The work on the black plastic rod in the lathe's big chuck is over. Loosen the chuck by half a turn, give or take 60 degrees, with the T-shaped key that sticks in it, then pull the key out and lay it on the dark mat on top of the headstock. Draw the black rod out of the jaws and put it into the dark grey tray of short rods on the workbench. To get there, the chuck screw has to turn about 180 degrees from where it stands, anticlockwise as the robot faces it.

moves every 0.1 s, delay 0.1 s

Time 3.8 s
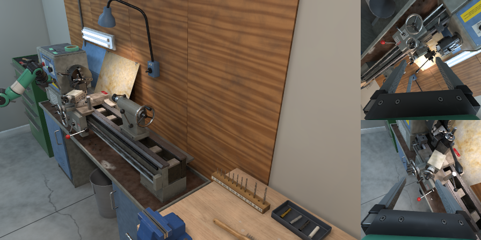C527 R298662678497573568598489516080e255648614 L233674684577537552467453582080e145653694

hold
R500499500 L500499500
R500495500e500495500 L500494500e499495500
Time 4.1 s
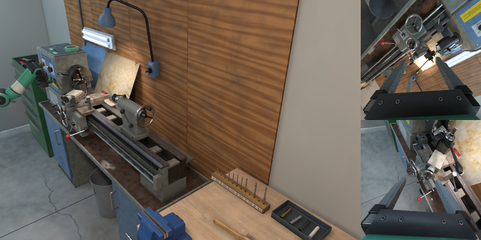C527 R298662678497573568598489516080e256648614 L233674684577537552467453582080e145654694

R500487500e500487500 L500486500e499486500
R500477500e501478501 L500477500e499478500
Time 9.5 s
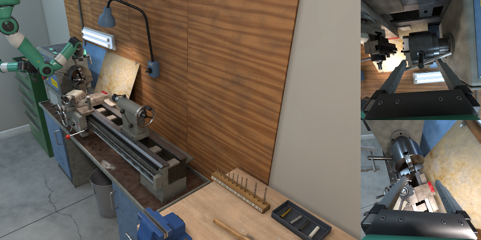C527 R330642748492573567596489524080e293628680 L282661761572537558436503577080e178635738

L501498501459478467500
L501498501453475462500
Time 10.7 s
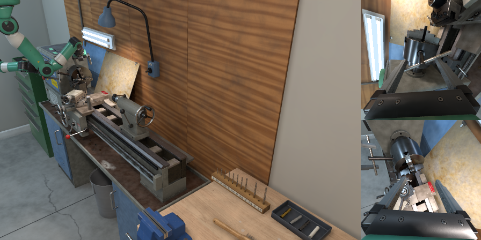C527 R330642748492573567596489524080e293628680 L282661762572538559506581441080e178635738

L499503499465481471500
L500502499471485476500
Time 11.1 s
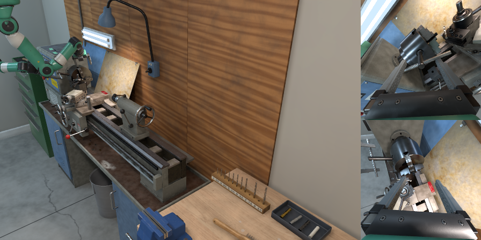C527 R330642747492573567596489524080e293628680 L282662761572537559540547421080e178635739

L500500500489495492500
hold
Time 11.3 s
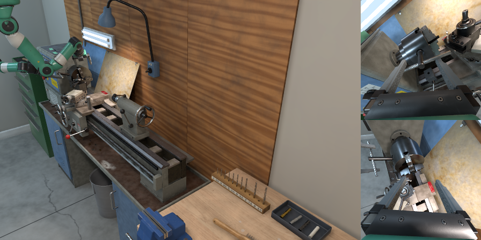C527 R330642747492573567596489524080e293628680 L282662761572538558546537419080e178635738

hold
hold
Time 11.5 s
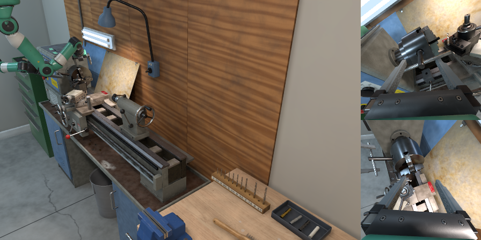C527 R330642747492573567596489524080e293628680 L282662761572538558548533419080e178635738

hold
L496498498502500501500
L492497494504501502500
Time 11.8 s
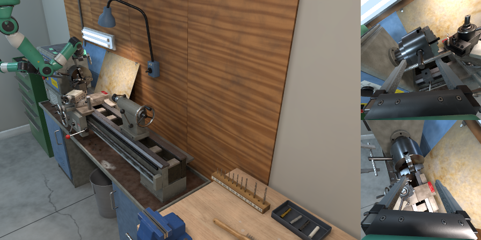C527 R330642747492573567596489524080e293628680 L281662761572538558548533419080e178635739

L486493489507503505500
L483490485508503507490
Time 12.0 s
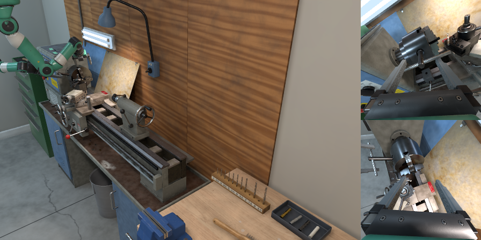C527 R330642747492573567596489524080e293628680 L280662760572538559547536419080e177635740

L486487486503500510500
L492486490496495511480
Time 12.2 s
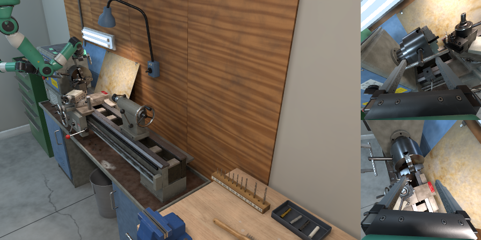C527 R330642747491573567596489524080e293628680 L277660758571538559544541420080e176635741

L500486495489490511500
L506486498485488511488
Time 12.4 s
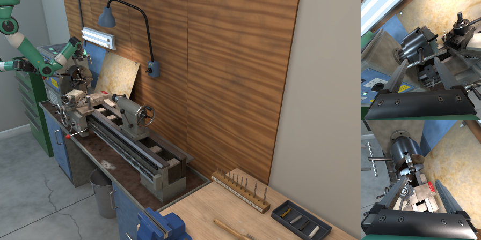C527 R330642747491573567596489524080e293628680 L276658757569541560544542421063e178635741

L509487500483487510500
L509488501483487510492
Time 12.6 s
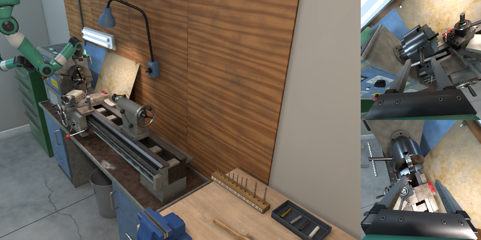C527 R330642747492573567596489524080e293628680 L277656756560552561547538421051e186637737

L509493503482487509500
L508499505480488508495
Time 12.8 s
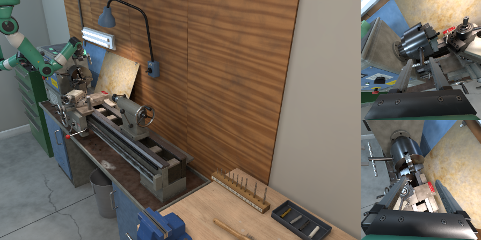C527 R330642747492573567596489524080e293628680 L278654757553560559551533421043e194637735

L508505508479490507500
L507510511478491506495
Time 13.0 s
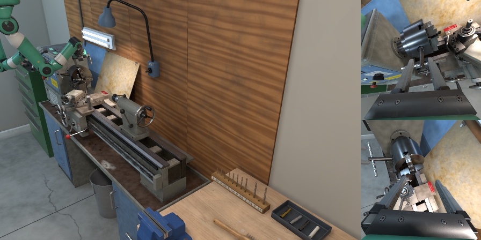C527 R330642747492573567596489524080e293628680 L280654757547569556555527421038e200637733

L507514512480492505500
L508516513483493504500
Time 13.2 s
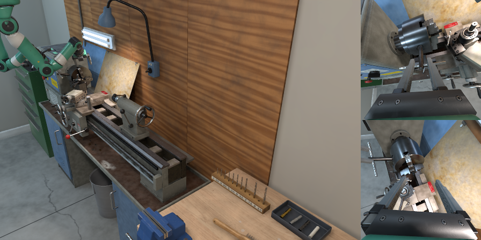C527 R330642747492573567596489524080e293628680 L281655759542576549558519421033e204636734

L509518512489496502500
L509520512493498501500
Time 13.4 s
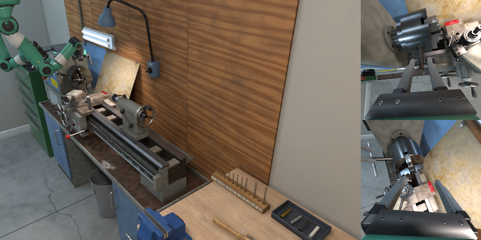C527 R330642747492573567596489524080e293628680 L282658761538582544561513422033e207636735

L508519510
L506516508
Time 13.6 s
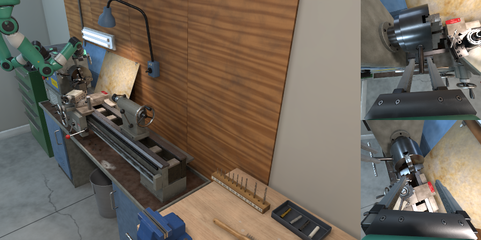C527 R330642747492573567596489524080e293628680 L284661763537583541561511422033e207636735

L504510505
L502505502500500500467
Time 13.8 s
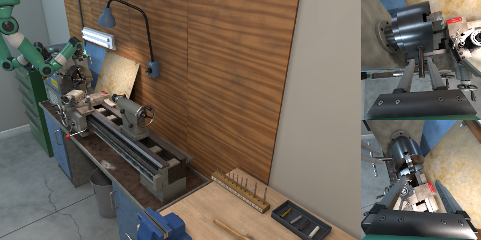C527 R330642747492573567596489524080e293628680 L285664764537584540561510422033e207636736

hold
hold
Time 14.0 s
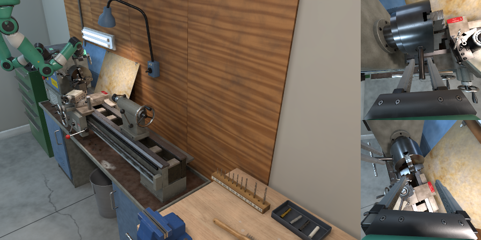C527 R330642747492573567596489524080e293628680 L285664765537584540561510422022e207636736

hold
hold
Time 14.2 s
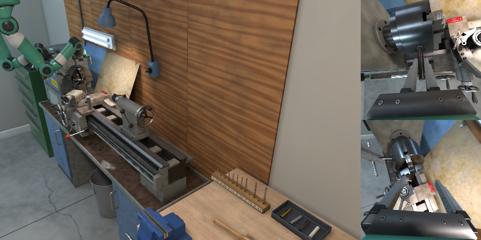C527 R330642747492573567596489524080e293628680 L285664764537584540561510422015e207636736

hold
L496498498
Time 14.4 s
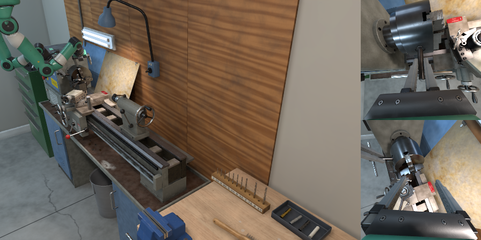C527 R330642747492573567596489524080e293628680 L285664764537584540561510421014e207636736

L492496494
L486493489
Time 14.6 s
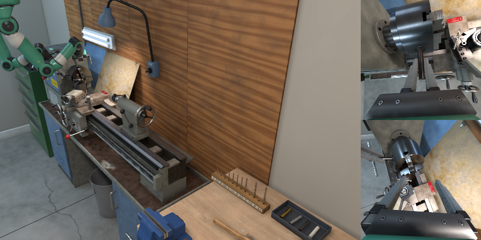C527 R331642747492573567596489524080e293628680 L285664764537584540561510422015e207636735

L483489487501499500500
L486483491502498498500
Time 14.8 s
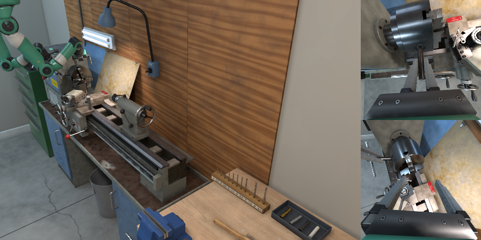C527 R330642747491573567596489524080e293628680 L283664763537584540561510422015e206636735

L492475496505497496500
L500464506508495492500
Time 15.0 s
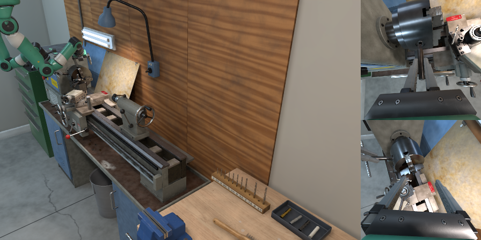C527 R330642747491573567596489524080e293628680 L280661761538583542562511422015e204636735

L506451515511493489500
L508437523513489485500
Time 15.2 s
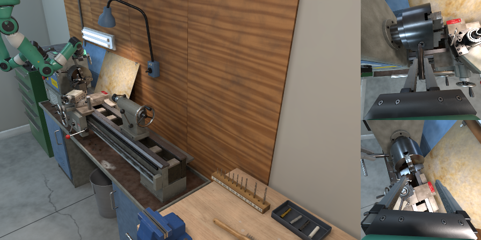C527 R330642747491573567596489524080e293628680 L280655762540579546565512424015e205636734

L507427530515486482500
R501502501499499500500 L501425540514480482500
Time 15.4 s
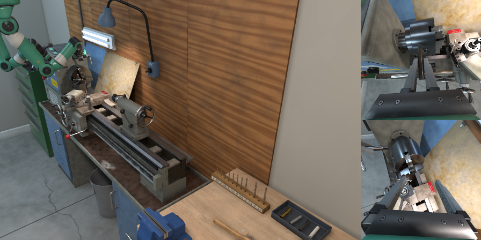C527 R330642747491573567596489524080e293628680 L281648764542575551568512427015e206636734

R501505503498497500492 L493431551512476483500
R502508505496495500500 L486447564508473488500
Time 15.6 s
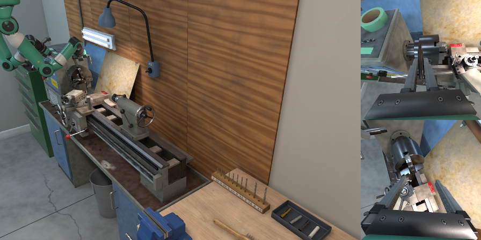C527 R330642748491574567596489524080e294628681 L282634771544564563577509437015e213634734

R502512508495492500483 L480463575504471492500
R502516510493489499500 L474480581500472497500
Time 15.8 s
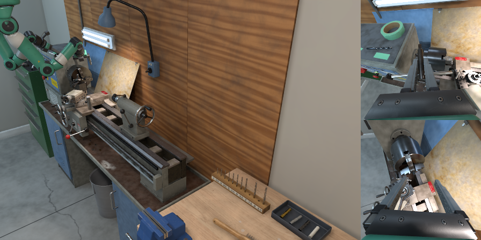C527 R331643748489575565596490527065e295627682 L280625781539558572586505449015e218633736

R501520512491486499491 L469490583498473499500
R499522513490484499500 L463496581496474500500
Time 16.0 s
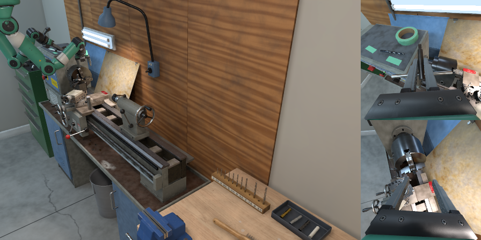C527 R331645749487577563594491531063e296626683 L277623790531558576591504460015e220632738

R498522512489482500489 L458498579496475500500
R495522512490482500500 L454498577495476500500
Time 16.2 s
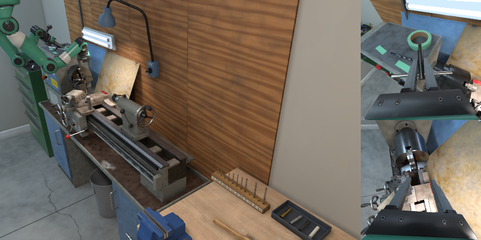C527 R331649752481581556591492542047e299623688 L270622806518560578597503476015e224630746

R493522511490482501494 L452499575496478500500
R490523511492484501500 L453502576496480500500
